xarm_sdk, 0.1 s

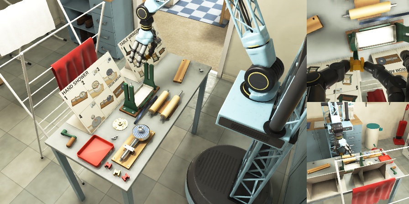R 701 -34 274, -1 3 -100, 27 96 3, 24, tips 0 -27 175, 30 95 176, 0 20 178, -30 95 176. Camera 64 1009 1160, 34 -60 -73, -87 -49 0
arm.set_servo_cartesian([701.0, -34.0, 273.9, 178.4, -0.9, 164.6])
arm.set_gripper_position(135)
arm.move_thumb(0.0, -27.1, 175.3)
arm.move_index(30.3, 95.0, 176.3)
arm.move_middle(0.0, 20.4, 177.7)
arm.move_ring(-30.3, 94.8, 175.9)

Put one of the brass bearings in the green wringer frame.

arm.set_servo_cartesian([694.5, -36.6, 270.7, 178.4, -0.9, 173.1])
arm.set_gripper_position(52)
arm.move_thumb(0.0, -17.6, 172.4)
arm.move_index(30.3, 94.9, 176.4)
arm.move_middle(0.0, 7.3, 172.5)
arm.move_ring(-30.3, 94.9, 175.8)
